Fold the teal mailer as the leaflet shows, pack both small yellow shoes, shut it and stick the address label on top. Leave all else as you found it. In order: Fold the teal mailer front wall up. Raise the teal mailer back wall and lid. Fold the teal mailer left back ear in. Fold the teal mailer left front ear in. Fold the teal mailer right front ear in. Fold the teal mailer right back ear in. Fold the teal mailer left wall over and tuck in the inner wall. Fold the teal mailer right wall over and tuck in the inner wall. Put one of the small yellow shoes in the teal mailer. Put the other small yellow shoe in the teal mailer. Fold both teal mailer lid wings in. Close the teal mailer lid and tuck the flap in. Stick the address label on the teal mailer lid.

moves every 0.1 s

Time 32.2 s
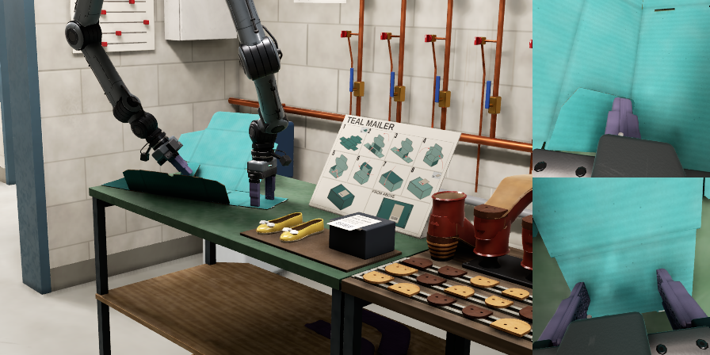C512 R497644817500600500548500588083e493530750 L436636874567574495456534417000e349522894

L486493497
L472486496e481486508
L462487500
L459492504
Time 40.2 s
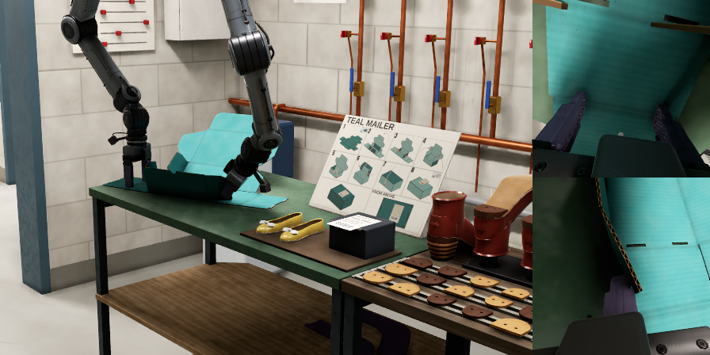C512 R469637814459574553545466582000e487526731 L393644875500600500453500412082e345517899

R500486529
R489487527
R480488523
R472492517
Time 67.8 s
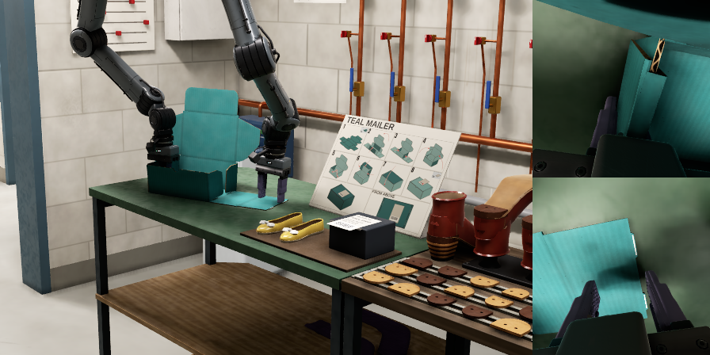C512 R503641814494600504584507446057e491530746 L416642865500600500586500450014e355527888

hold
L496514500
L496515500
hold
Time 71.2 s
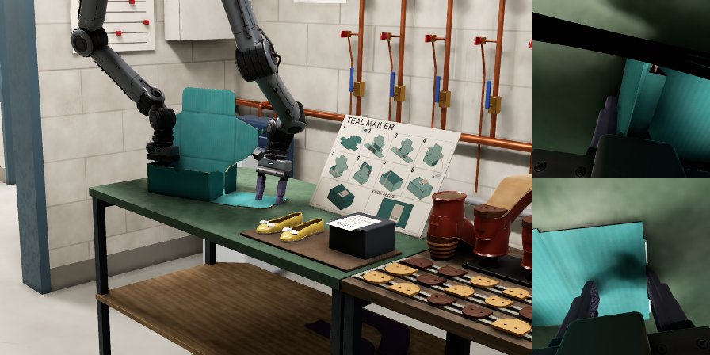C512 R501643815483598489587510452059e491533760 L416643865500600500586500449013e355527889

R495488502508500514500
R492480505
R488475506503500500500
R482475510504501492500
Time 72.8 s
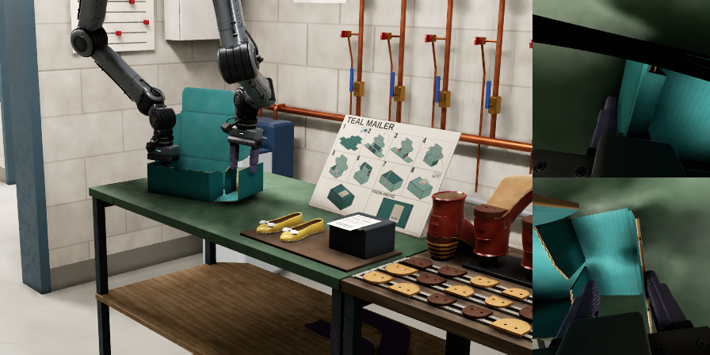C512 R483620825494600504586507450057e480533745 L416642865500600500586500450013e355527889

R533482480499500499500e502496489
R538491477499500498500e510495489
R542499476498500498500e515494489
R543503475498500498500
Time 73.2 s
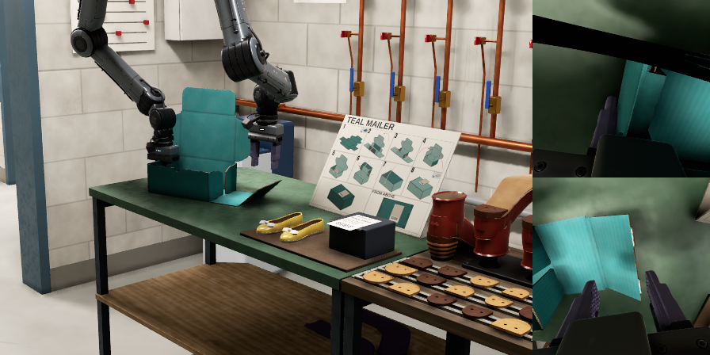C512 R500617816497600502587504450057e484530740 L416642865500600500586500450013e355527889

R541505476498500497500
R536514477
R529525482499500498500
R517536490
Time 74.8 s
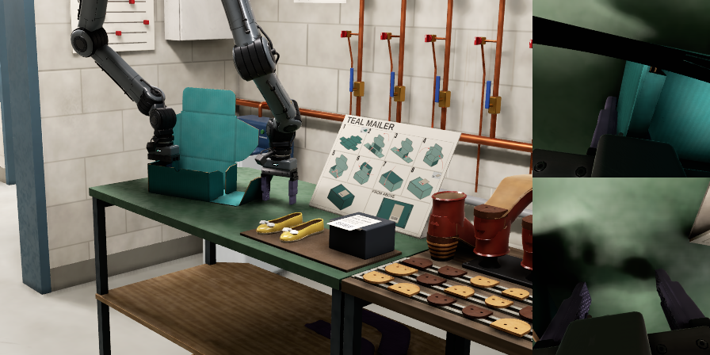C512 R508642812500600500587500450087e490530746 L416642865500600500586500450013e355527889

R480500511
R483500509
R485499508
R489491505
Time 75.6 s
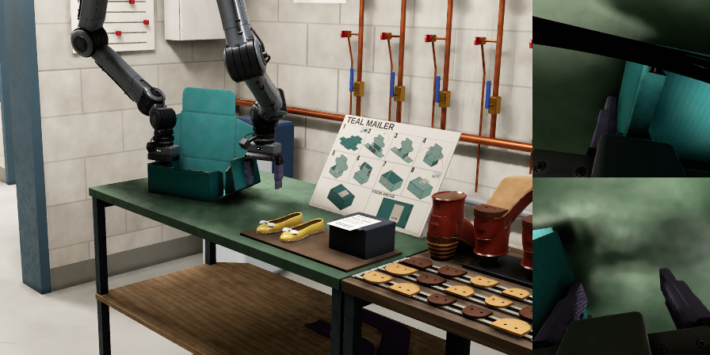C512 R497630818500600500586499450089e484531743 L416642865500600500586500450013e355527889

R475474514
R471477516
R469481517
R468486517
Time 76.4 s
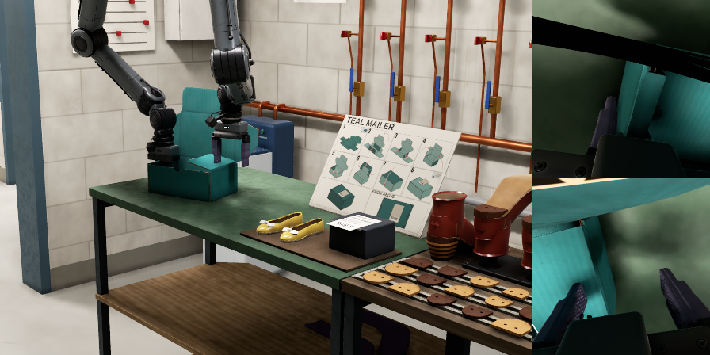C512 R470618833500600500586500450090e475534748 L416642865500600500586500449013e355527889

R469511517500500500479e506503521
R479519512
R487525507500500500485
R494526502
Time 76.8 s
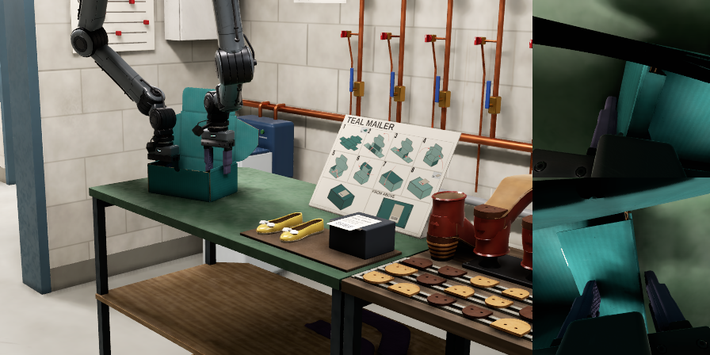C512 R462627838500600500586500450056e477536757 L416642865500600500586500450013e355527889

R501525498500500500483
R505523496
R504521496500499500471
R507519494
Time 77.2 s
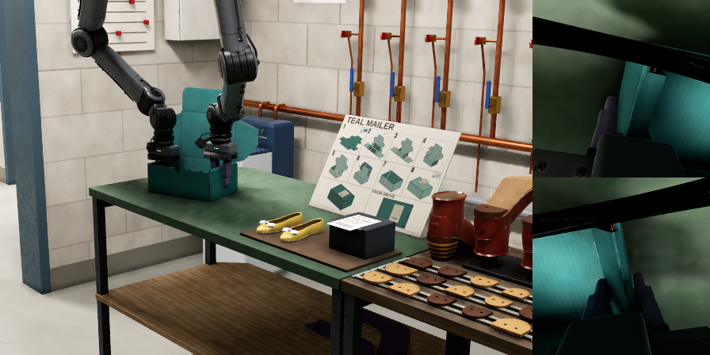C512 R465636837501600500586499450023e479535761 L416642865500600500586500450013e355526889

R506518494500500501490
R502514496500500500491
hold
hold
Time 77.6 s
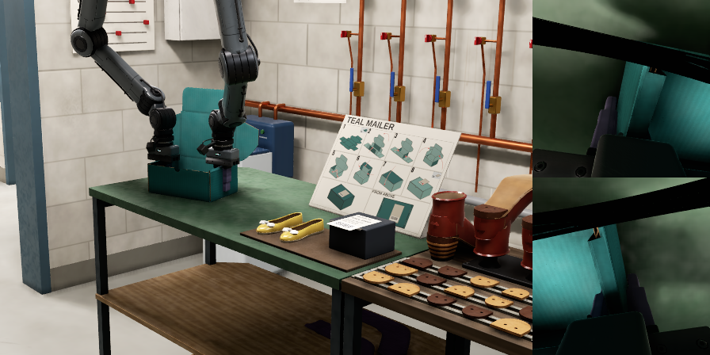C512 R466639836500600500586500450015e480536762 L416642865500600500586500450013e355527889

hold
hold
hold
hold
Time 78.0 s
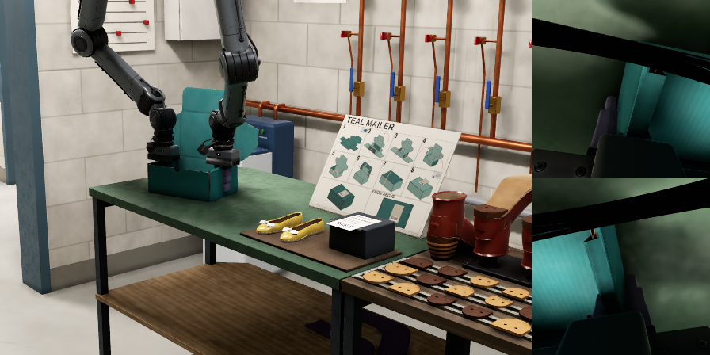C512 R466640836500600501586500450013e480536762 L416642865500600500586500450013e355527889

hold
R501505498499500500508
R501509498
R501512498
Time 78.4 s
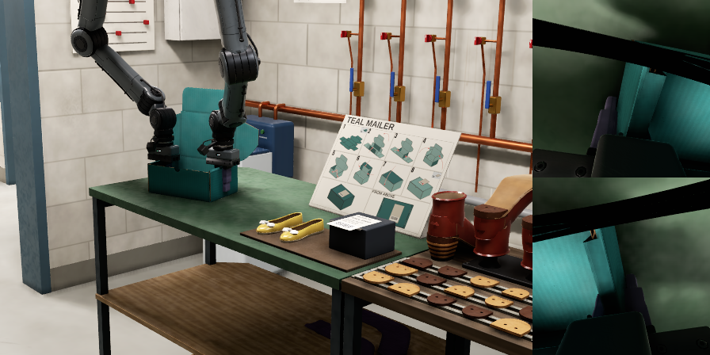C512 R466640836500600500586500450014e480535762 L416642865500600500586500450013e356526889

R501516498
R500516498
R500515498
R500514498
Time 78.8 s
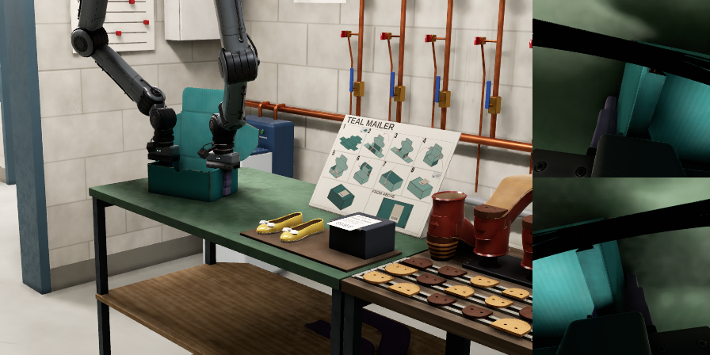C512 R466642836500600500586500450014e479536764 L417642865500600500586500450013e356526889

R500513497500500500508
R500512497
hold
hold
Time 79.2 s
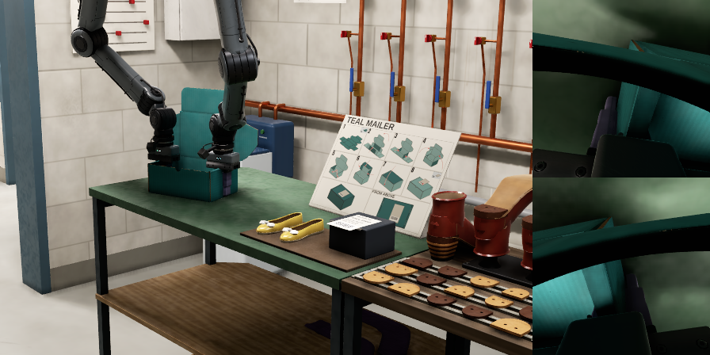C512 R466643836500600500586500450014e479536764 L417642865500600500586500450013e355527889

hold
hold
R500506497500500500504 L499503499
R500501497500500500519 L499500500500500500520
R500500498 L499499500
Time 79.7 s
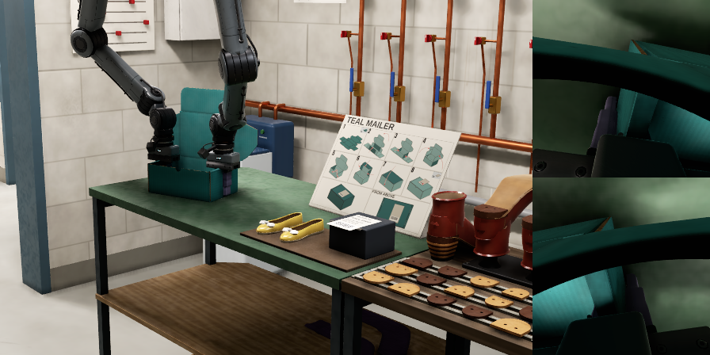C512 R466642836500600500586500450014e479536763 L416642865500600500586500449013e355527889

R500500498
hold
hold
hold
R500499499 L499499500
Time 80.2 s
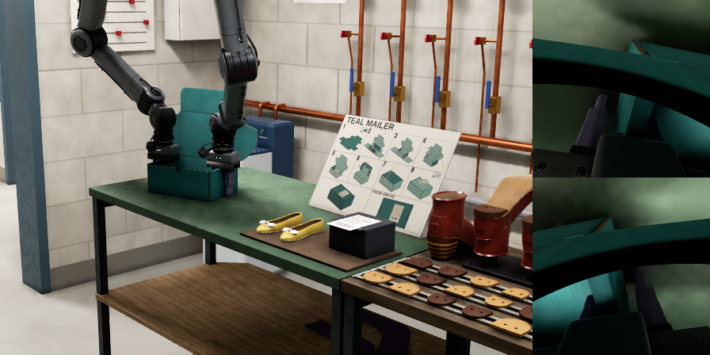C512 R466642836500600500586500450033e479536763 L416642865500600500586500450033e355526889

R500488498 L499489499
R499475497e504498484 L498477497
R497463495e502497478 L498467496
R497456494 L497461495
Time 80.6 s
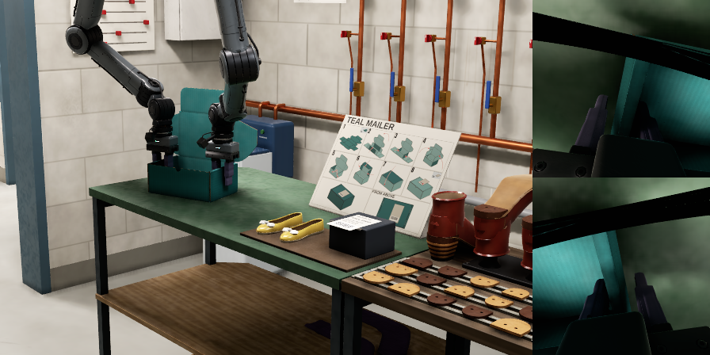C512 R466632834500600500586500450033e480535757 L416632864500600500586500450033e350524891

R496452492 L496456494e482490505
R497453486500501500504 L496455493500503500500e484491503
R503466468500504500500 L498460495500512500500e491494503
R511484449499506500508 L499467495500522500503e499496505
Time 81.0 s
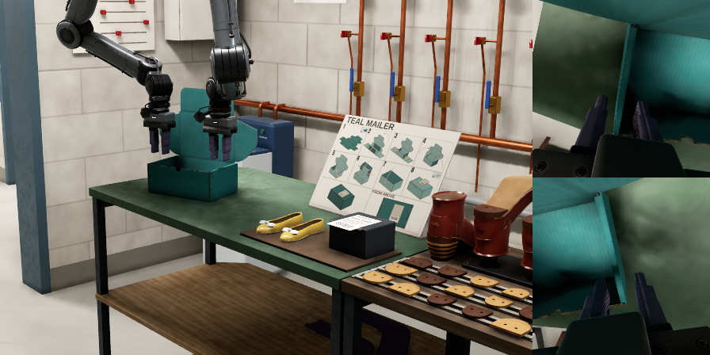C512 R465613827500600501585500447033e475533742 L414613862500600500582500443033e343520893

R515497438499508500500 L501475495500527500500e505499506
R516503436500509500504 L501482498500529501505e509500507
R516506436500509500500 L502486499500530501500
R516506436500509500504 L503487499500531500500
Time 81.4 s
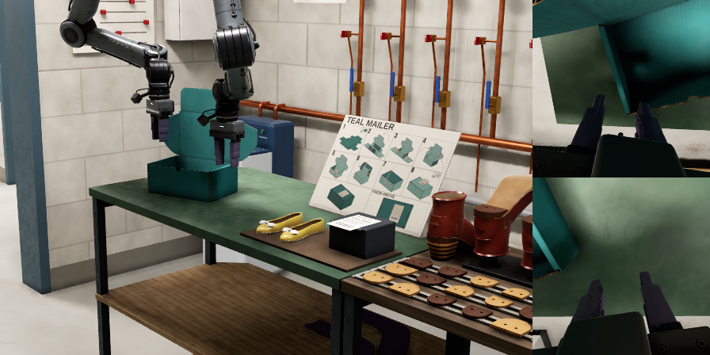C512 R472613799500600500578500437045e479520718 L415604860500600500550500413038e346519896

R515507436500509500500e523460460 L502487499500535500500
R515507436500508500504 L502485499500539501505
R516506437500508500500 L503484499500540501500e522501513
R515506436500509500504 L503484498500541500500e530494525
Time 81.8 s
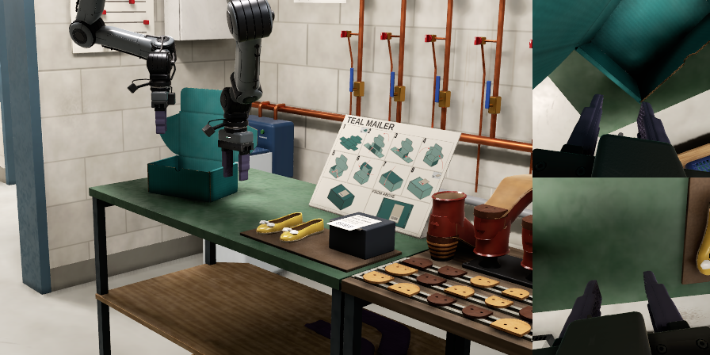C512 R478615770500600500569500427053e489502703 L416597860500600500494500400043e353519901

R516506437500509500500 L503485499500541500500e537487533
R516506437500509500504 L503485500500539501504e541482534
R515506437500509499500 L502487499500534501500e539481529
R515506436500509499504 L501490499500528501500e533482523
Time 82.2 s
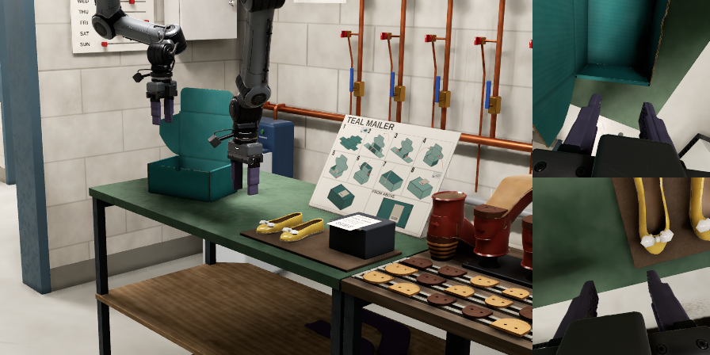C512 R485618742500600500557500418061e495486695 L417590859500600500439500421047e370512915

R514506437500508500500e518477498 L500494500500516500500e519489512
R515506439500508500503e523482504
R514506441500508500500e519488505
R512505447499507500500e510493503
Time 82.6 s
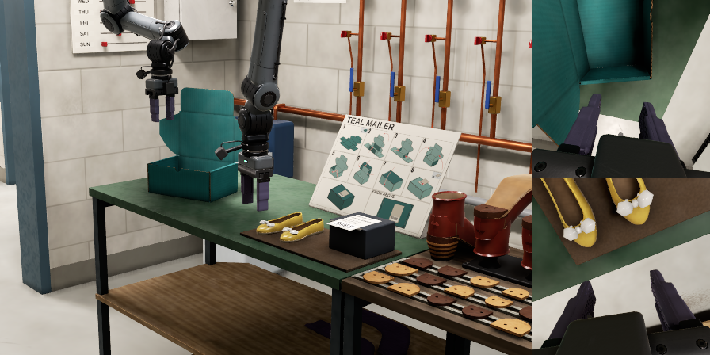C512 R492621714500600501547501412068e504478696 L417588859500600500428500430047e374509919

R508503468499504500500e505497502
hold
hold
hold
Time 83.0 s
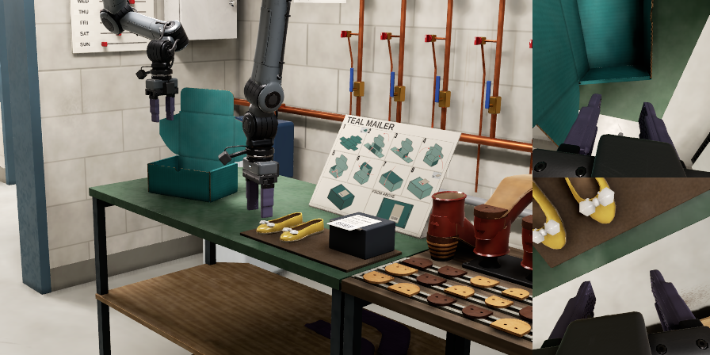C512 R494621706500600500543500410068e505477696 L417588859500600500428500430047e374509918

R499500500
hold
hold
R499500501 L501500499
hold
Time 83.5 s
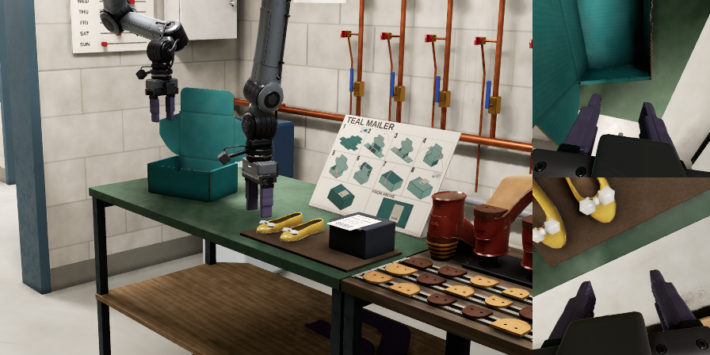C512 R494621706500600500543500410068e505477696 L417588859500600500428500430047e374509918

hold
hold
B500502505
B500507518
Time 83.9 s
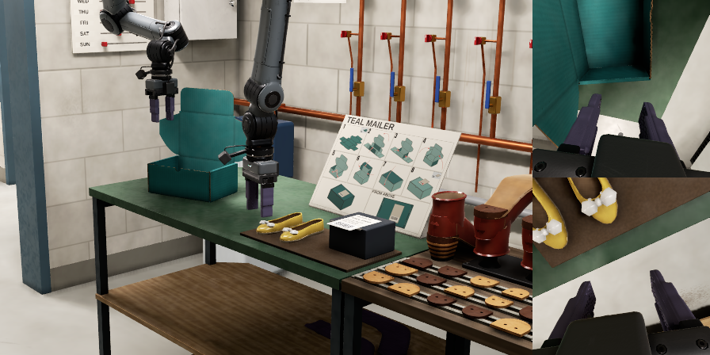C512 R494621707500600500545500410068e505477697 L416588859500600500429500429047e373509918

L499500501 B501514535
R499501502 B501520550
B501524559
B501524559
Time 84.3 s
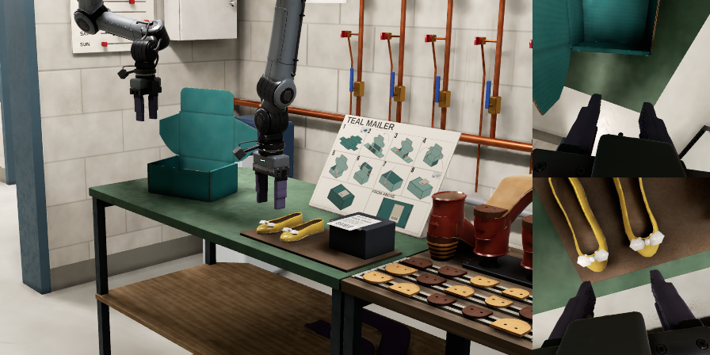C512 R502621728500600500558500419068e514477717 L401588866500600500441500419047e352509917

B501521553
R500500499500501500500 B500516540
B500509523
hold
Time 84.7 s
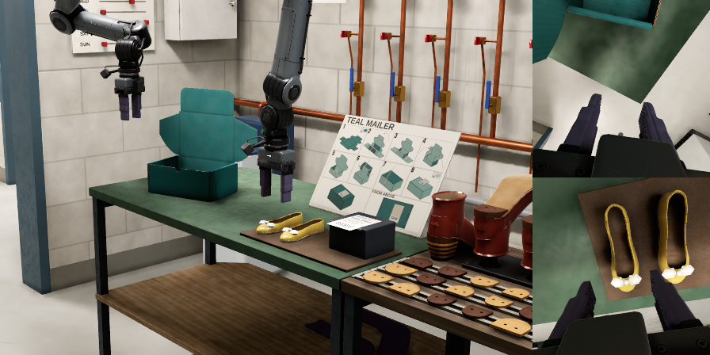C512 R505622742500600500566500425068e519477735 L390588868500600500450500413047e333509914

hold
hold
hold
hold
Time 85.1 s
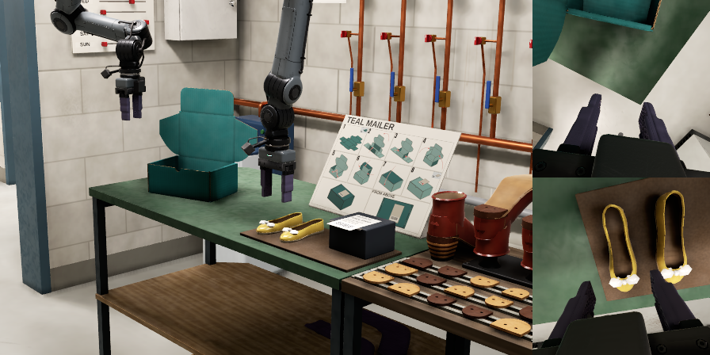C512 R505621742500600500565500424068e519477735 L391588868500600500450500413047e334509914

hold
R506513504500501500500
R511527509500502500500
R511532510500503500500
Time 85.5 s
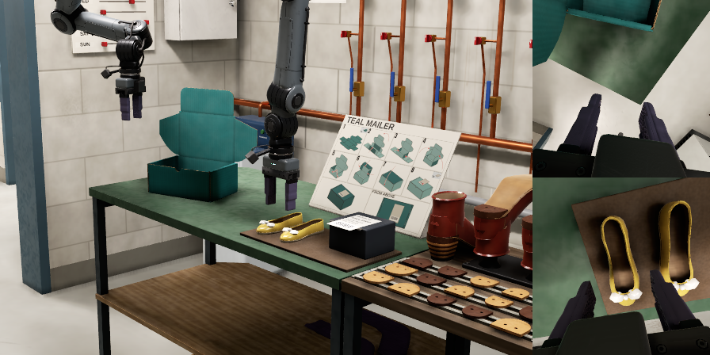C512 R508629744500600500564500423068e516482734 L391588868500600500450500413047e334509914

R509530507
R505526504500501500500
R501521502
R500512500
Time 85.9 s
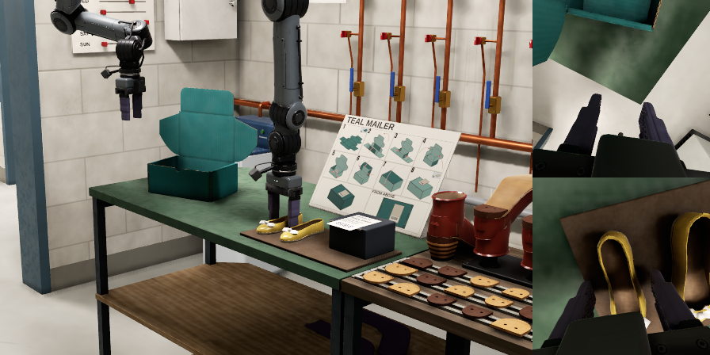C512 R510640746500600500563500422068e509494736 L391588868500600500450500413047e334509914

hold
R501500500
R500500500500500500497
hold
hold
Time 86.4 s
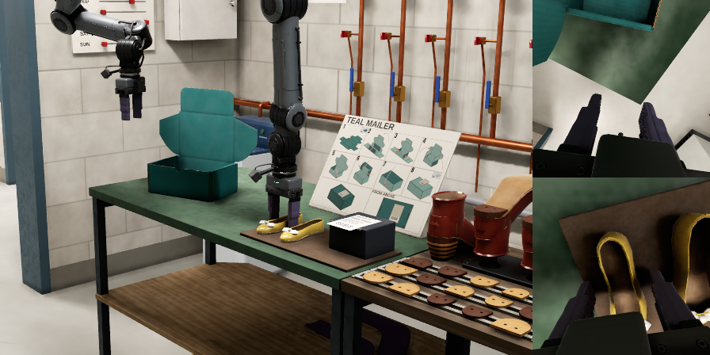C512 R510640746500600500563500422068e509495736 L391588868500600500450500413047e334509914

hold
hold
R500500500500500500497
hold
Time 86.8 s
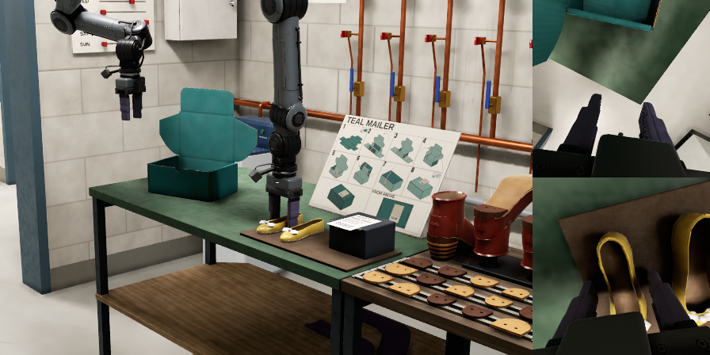C512 R510640746500600500563500422062e509495736 L391588868500600500450500413047e334509914

R500500500500500500497
hold
R500500500500500500497
hold
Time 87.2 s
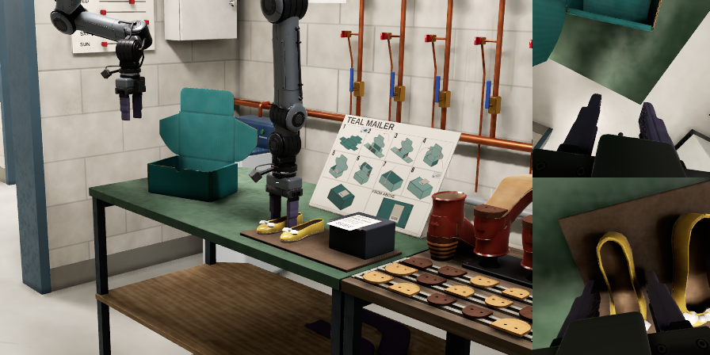C512 R510640746500600500563500422056e509495736 L391588868500600500450500413047e334509914

R500500500500500500497
hold
R500500500500500500497
hold
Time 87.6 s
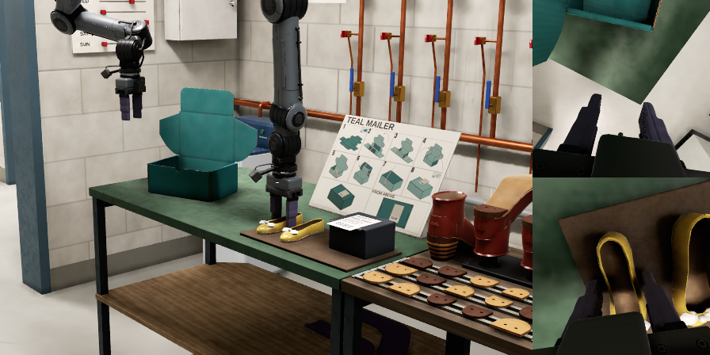C512 R510640746500600500563500422050e509495736 L391588868500600500450500413047e334509914

R500500500500500500497
hold
R500500500500500500497
hold
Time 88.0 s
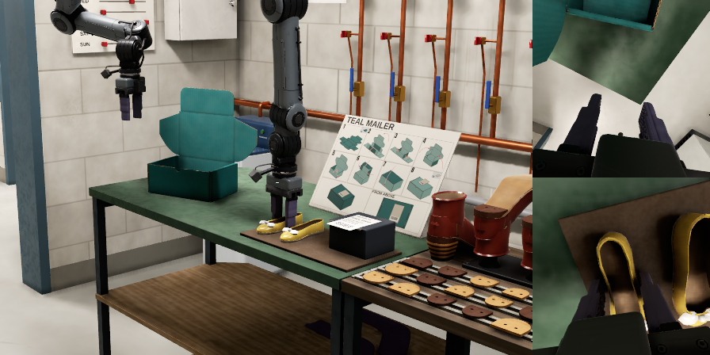C512 R510640746500600500563500422044e509495736 L391588868500600500450500413047e334509914

R500500500500500500497
hold
R500500500500500500497
hold
R500500500500500500497
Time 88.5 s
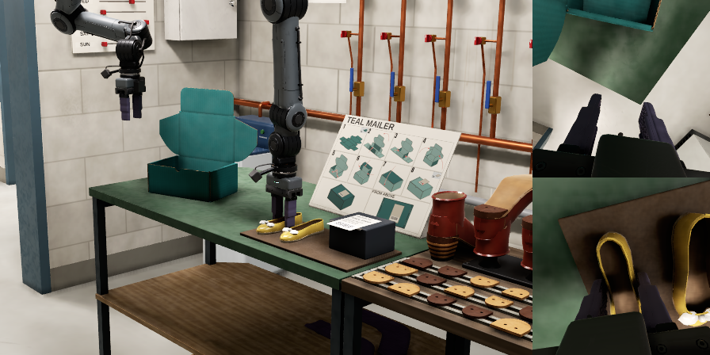C512 R510640745500600500563500422039e509495736 L391588868500600500450500413047e334509914

hold
R500500500500500500497
R500500500500500500497
R500500500500500500497
R500500500500500500497
R500500500500500500497
R500500500500500500497
R500500500500500500497
hold
R500500500500500500497
hold
R501499500
R502499500
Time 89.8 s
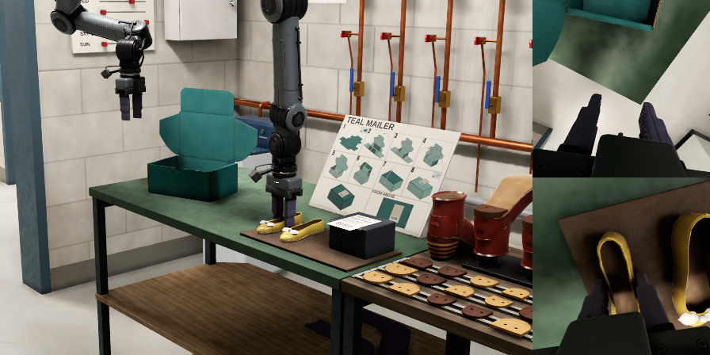C512 R510640745500600500563500422036e509495736 L391588868500600500450500413047e334509914

R502500499500500500497
hold
hold
R496486507500497500500
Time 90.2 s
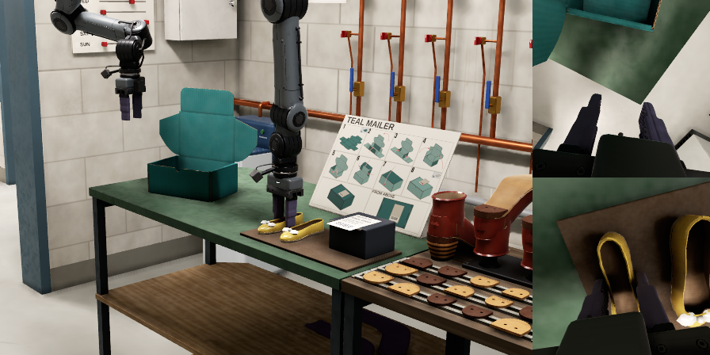C512 R511640745500600500563500422036e509495736 L391588868500600500450500413047e334509914

R491471513500493499500
R489461517500490499500
R485457521500488499500
R481458529500485498500
